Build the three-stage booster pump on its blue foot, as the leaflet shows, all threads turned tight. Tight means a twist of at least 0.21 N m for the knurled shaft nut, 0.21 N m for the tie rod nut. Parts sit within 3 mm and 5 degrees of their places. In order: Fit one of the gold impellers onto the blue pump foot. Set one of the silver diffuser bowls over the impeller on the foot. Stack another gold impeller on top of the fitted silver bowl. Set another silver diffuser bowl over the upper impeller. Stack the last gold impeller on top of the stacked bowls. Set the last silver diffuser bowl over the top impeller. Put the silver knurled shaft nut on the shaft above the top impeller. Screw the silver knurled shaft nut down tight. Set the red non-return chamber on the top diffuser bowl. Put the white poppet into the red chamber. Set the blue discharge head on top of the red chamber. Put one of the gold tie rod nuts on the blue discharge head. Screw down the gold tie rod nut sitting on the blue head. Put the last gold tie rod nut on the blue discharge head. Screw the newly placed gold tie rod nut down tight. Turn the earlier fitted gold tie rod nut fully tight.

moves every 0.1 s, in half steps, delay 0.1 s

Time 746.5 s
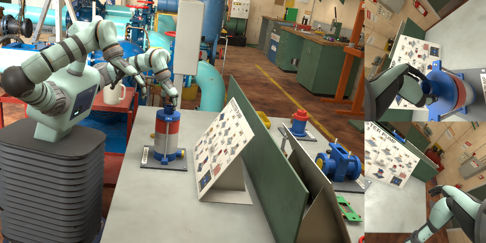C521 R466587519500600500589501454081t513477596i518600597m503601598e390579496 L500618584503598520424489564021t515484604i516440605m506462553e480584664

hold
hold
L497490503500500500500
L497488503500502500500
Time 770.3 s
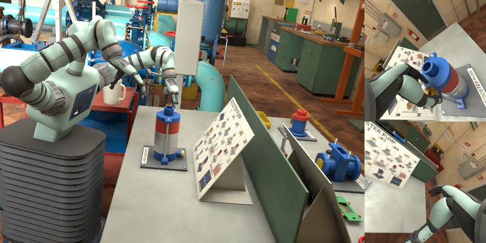C521 R466587519500600500589500454081t513477596i518600597m503601598e390579496 L502621599500600501447500585029t519493605i513438605m506464562e480586691

L483498540
L458496524t500498500i500501500
L449494501
L451496478
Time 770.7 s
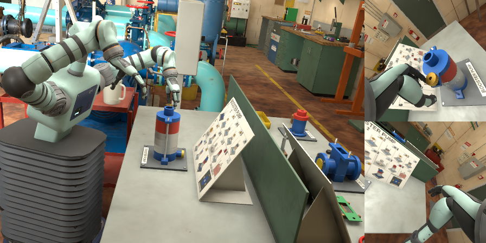C521 R467587519500600500589500454081t513477596i518600597m503601598e390579495 L502622606500600500447500585021t512484604i513436605m506464562e478586699

L461496459i503509500
L482496456t500501500i503514499
L512496467i501506499
L537498482i500501500
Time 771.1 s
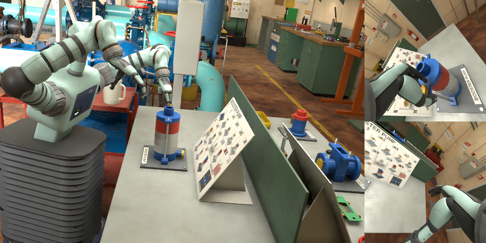C521 R466587519500600500589500454081t513477596i518600597m503601598e389579495 L493621599500600501447500585021t513484604i513437605m506464562e478583693

L551500505i499495501
L551502521i498489502
L536502538t495496500
L514500543t494490500i500499500
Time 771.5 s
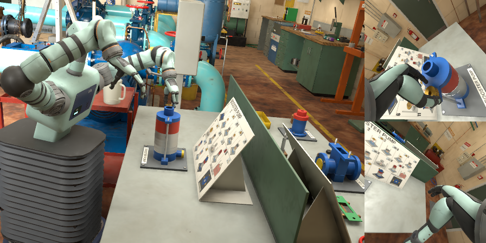C521 R466587519500600500589500454081t513477596i518600597m503601598e390579496 L502621599500600501447499585030t518493605i513438605m506464562e480586691

L481496518
L458494490t500498500
L467496485
hold
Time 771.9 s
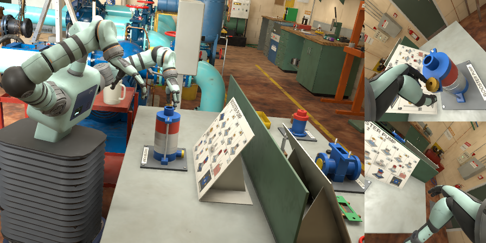C521 R466587519500600500589500454081t513477596i518600597m503601598e390579495 L500621602500600500447500585021t512484605i513437605m506464562e479586695

Lt500501500
hold
hold
hold
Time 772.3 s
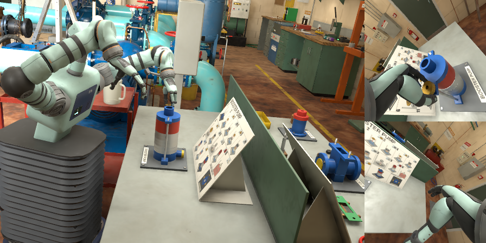C521 R466587519500600500589500454081t513477596i518600597m503601598e390579495 L499621601500600501447500585021t512484605i513437605m506464562e479585694

L517496514
L531496529498500501500
L506498529
L471498521
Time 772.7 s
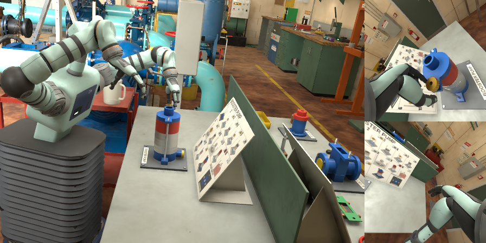C521 R466587519500600500589500454081t513477596i518600597m503601598e390579495 L502621604500600500447500585022t512485605i513437605m506464562e479587697

L452496501
L448496478
L459496459i502510500
L482494456i503515500e510492456
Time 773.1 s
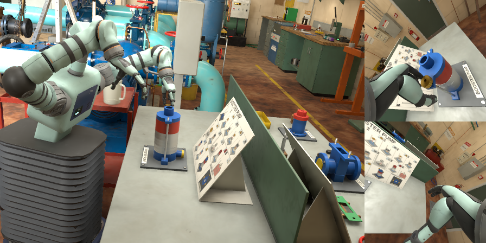C521 R467587519500600500589500454081t513477596i518600597m503601598e390579495 L496622604500600500447500585027t512485605i510425605m506464562e478585698

L513496466i501506500e510498461
L539500481i500501500e511510473
L549500503i499496500
L549500522i499490501
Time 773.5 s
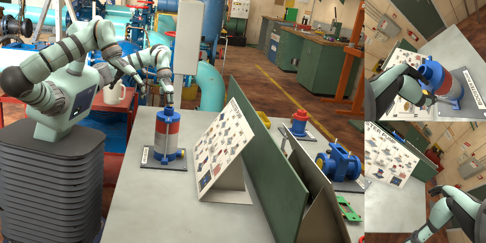C521 R466586519500600500589500454081t513477596i518600597m503601598e390579495 L497621597500600500447500585017t512485605i514446605m506464562e479584690

L533500540
L512500547t493490499i500499500
L483498540
L458494524t500498500
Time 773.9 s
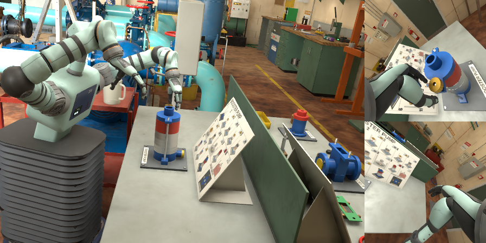C521 R467587519500600500589500454081t513477596i518600597m503601598e390579495 L504621603499600500447500585023t513486605i513436605m506464562e479587696

L448494499t501500500
L451498478
L461498459i503510500
L482496456i503515500
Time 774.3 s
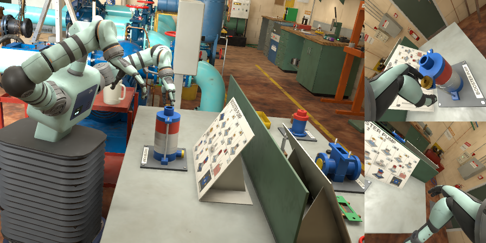C521 R467587519500600500589500454081t513477596i518600597m503601598e389579495 L496621604500600500447500585027t512484604i510426605m506464562e477584698

L512496467i501507499
L537498482i500501500
L549500503i499496500
L549502522i499489501
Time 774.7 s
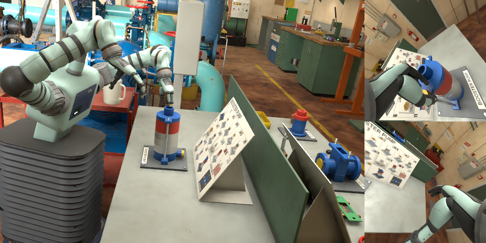C521 R466586519500600500589500454081t513477596i518600597m503601598e389579495 L497621597500600500447500585017t513484604i514446604m506464562e479584690

L535500539
L515500547t492491500i500499501
L483498540
L458494524t499498500i500501500
